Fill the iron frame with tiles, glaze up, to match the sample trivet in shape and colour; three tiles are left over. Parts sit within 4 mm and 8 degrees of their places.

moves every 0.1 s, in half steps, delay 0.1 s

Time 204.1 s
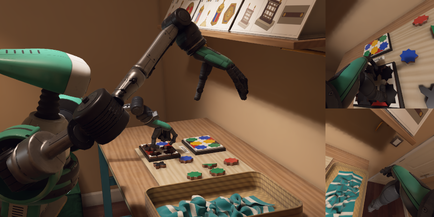C513 R534561548500600500600500494096t515488623i521606624m504606625r487607622l472604602e463557493 L493645702500600501417501444032t516486608i516421609m506457574r490459565l478460558e389617696

L512498396r500501501
L512498396500504500500l500501501e540476519
L512498394e551464523
L514500396498504502500e569456524
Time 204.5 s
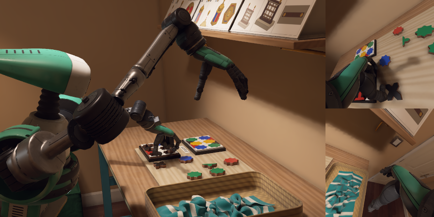C513 R534561549500600500600500494096t515488623i521606624m504606625r487607622l472604602e463557493 L496645679501600501416501446032t516486608i516421609m506457574r490460566l479461559e395614699

L518500397498504502500e585448523
L522498396500504500500e602434516
L526498396
L520498395498504500500
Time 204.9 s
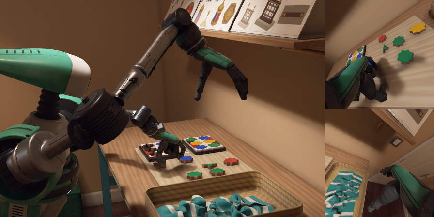C513 R534561549500600499600500494096t515488623i521606624m504606625r487607622l472604602e463557493 L500645656500600501414500448032t516486608i516421609m506457574r490460566l478461560e414602703

L511498392498504500500e621408474
L501498392
L497500395500504500500
L501504406
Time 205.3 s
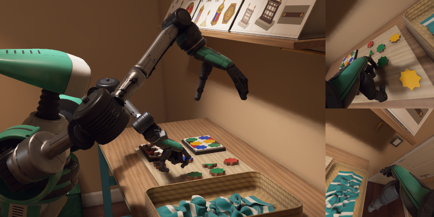C513 R534561549500600499600500494096t515488623i521606624m504606625r487607622l472604602e464557493 L501646633500600501413500450032t516486608i516421609m506457574r490460566l478461560e441582698

L506510418498502498500
L505514438498502498500
L503516459498502500500e540500464
L502510479498502500500e520508484
